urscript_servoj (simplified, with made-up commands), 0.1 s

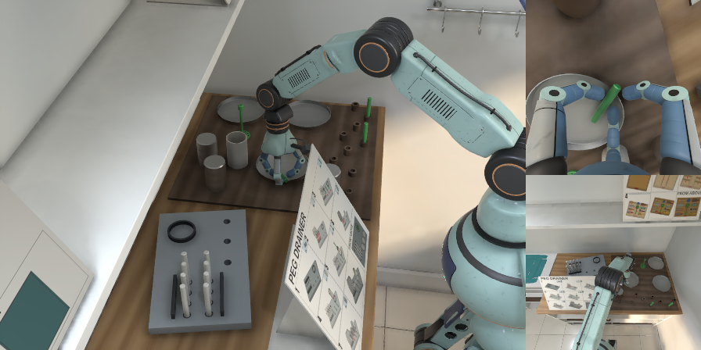R joints 23 50 78 10 55 -61, 522 -202 26, -9 15 -98, 86 51 0, 29, tips 0 -22 132, 20 11 133, -19 11 133. Torso joints 310. Base. Camera 328 1128 1148, 14 -76 -64, -99 -17 -2
servoj([0.4088, 0.8737, 1.3693, 0.1738, 0.9645, -1.0584])
rq_move(204)
set_thumb([0.000, -0.022, 0.132])
set_index([0.020, 0.011, 0.133])
set_middle([-0.019, 0.011, 0.133])
set_torso([0.310])
set_base([0.000, 0.000, 0.0000])

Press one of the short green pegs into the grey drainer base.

servoj([0.4088, 0.8787, 1.3693, 0.1744, 0.9587, -1.0595])
set_index([0.020, 0.011, 0.132])
